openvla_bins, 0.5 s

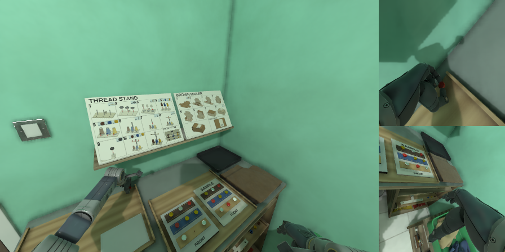R 329 413 417, 4 92 38, 21 -38 90, 96, tips 15 -12 123, 21 106 124, 4 106 125, -13 107 122, -28 104 102. L -361 384 759, 0 94 33, 27 32 -91, 6, tips 18 -32 106, 18 -61 108, 7 -44 68, -10 -40 61, -21 -39 55. Base. Camera 636, 0 -94 -34

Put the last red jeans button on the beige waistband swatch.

128 128 128 128 128 128 255 128 128 128 128 128 128 128 128 128 128 128 128 128 128 128 200 130 83 129 150 137 0 128 126 127 129 130 127 128 127 126 128 127 126 128 127 126 128 128 128
